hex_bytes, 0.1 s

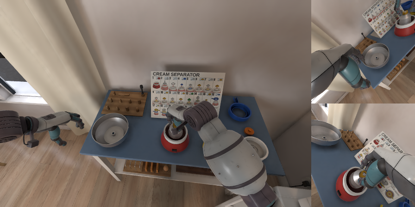R 60 643 402, -1 100 3, -40 -3 92, 34, tips 21 31 153, 34 85 154, 9 86 154. L -422 590 339, 0 100 0, -42 0 -91, 76, tips 21 -9 153, 34 -106 154, 9 -106 154. Base. Camera 810, -4 76 65, 100 6 0

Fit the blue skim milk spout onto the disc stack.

7F180079C800800800B6F8008008008008008008008008008008008008008008005A4800800800800800800800800800800800800
